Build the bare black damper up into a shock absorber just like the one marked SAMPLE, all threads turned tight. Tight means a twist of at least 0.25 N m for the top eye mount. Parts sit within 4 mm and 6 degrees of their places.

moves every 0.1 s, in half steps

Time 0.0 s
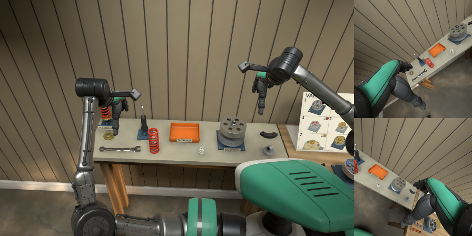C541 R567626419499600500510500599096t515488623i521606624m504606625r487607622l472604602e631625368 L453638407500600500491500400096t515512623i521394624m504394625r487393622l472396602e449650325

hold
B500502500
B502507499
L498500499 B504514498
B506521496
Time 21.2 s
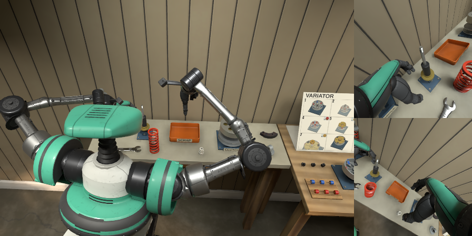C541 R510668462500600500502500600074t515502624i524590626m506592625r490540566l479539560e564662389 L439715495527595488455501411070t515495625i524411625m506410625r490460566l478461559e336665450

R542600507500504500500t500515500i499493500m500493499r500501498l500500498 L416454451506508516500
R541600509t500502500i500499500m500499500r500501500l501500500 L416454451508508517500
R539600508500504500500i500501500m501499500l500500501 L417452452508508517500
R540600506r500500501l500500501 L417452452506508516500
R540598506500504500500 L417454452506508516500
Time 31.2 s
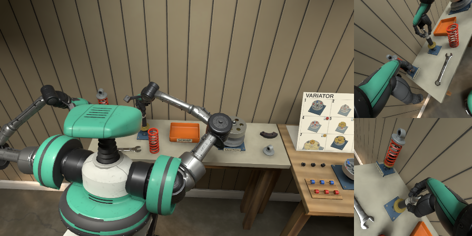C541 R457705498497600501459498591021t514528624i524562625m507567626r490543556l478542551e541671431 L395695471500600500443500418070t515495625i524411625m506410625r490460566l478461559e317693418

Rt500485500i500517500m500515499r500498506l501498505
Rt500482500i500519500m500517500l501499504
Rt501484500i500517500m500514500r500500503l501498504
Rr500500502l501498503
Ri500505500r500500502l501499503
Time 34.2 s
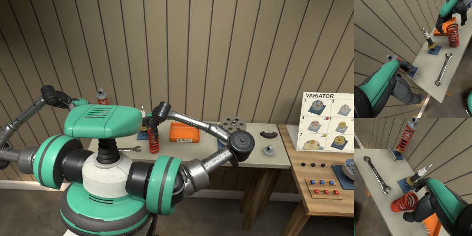C541 R472713471501600500458501591070t515504624i524589625m507590625r490540566l479539560e558675412 L395695471500600500443500418070t515495625i524411625m506410625r490460566l478461559e317693419

R500512500
hold
hold
hold
Rt500506500i500495500m500494500
Rt500511500i500489500m500489500
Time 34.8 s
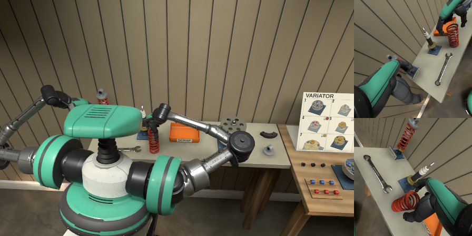C541 R472714471501600500458501591068t515505624i524588625m507589625r490540566l479539560e559676411 L395695471500600500443500418070t515495625i524411625m506410625r490460566l478461559e317693418

Rt500512500i500488500m500488500
Rt500511500i500488500m500488500
Rt500510500i500489500m500489500
Rt500508500i500495500m500495500
Rt500501500i500499500m499499500
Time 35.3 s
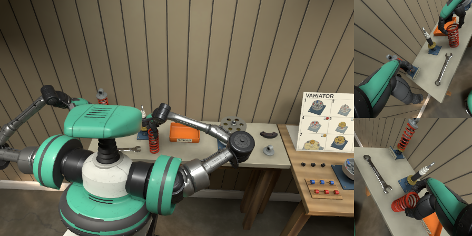C541 R472714471501600500458501591042t515517625i524573626m507575626r490540566l479539560e559676411 L395695471500600500443500418070t515495625i524411625m506410625r490460566l478461559e317693418

R501500498t501508498i499498499m499497498r500500498l500500498
Rt501514497i499493498m499493497r500500497
Rt501516496i499492498m500492497l501500497
R500488500t501517497i499491499m500490498r500500497l501501497
R500468500r500500497
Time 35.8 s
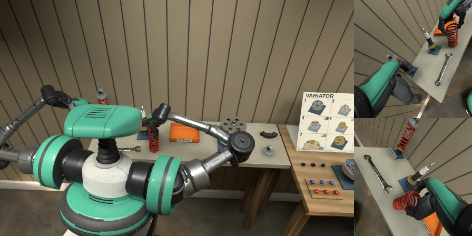C541 R472715471501600499458501591037t516521624i524571625m506575625r490540563l479539557e559676411 L395695471500600500443500418070t515495625i524411625m506410625r490460566l478461559e317693418

R499444502t500513498i499492499m500490498l500500498
R499424502r500500497l500500498
R500406500
R500396500r500501497l500501498
R499392502e483452504
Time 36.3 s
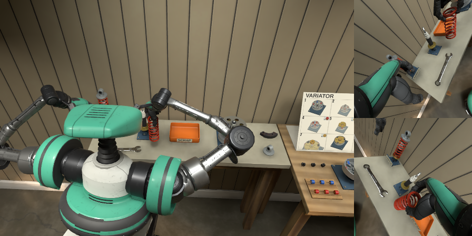C541 R472693471501600500458501591035t515521624i523570625m506573625r490540559l479540554e556668413 L395695471500600500443500418070t515495625i524411625m506410625r490460566l478461559e317693418

R498392506
R494394515t500514497r499501498l500501498
R487396528
R478406544502500501500
R470420560r500502499
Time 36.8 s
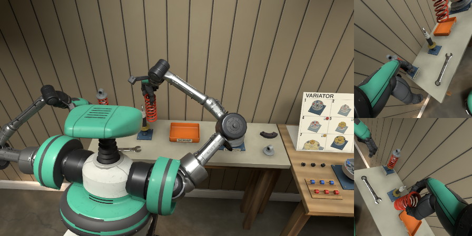C541 R469665477500600499458501591035t515521624i523570625m506572625r490542556l478541551e547656419 L395695471500600500443500418070t515495625i524411625m506410625r490460566l478461559e317693419

R463436569
R462454573
R463472569
R467490562
R478508546
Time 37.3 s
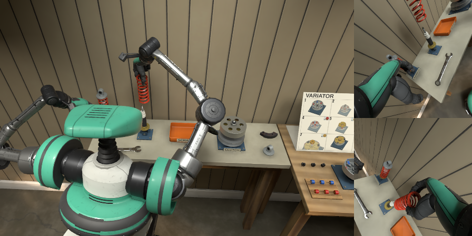C541 R460654495500600499458501591035t515521624i523570625m506572625r490543556l478541551e529649430 L395695471500600500443500418070t515495625i524411625m506410625r490460566l478461559e317693419

R487524528e492506508
R495526511e506506500
hold
hold
R500498500
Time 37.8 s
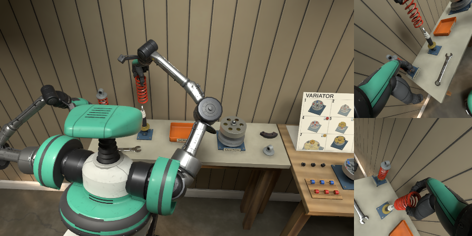C541 R458659499500600500458500591035t515521624i523570625m506572625r490543556l478541551e528650431 L395695471500600500443500418070t515495625i524411625m506410625r490460566l478461559e317693419

hold
R496508499496500501500
R493524494487500501500
R494542492485500500500
R495558495
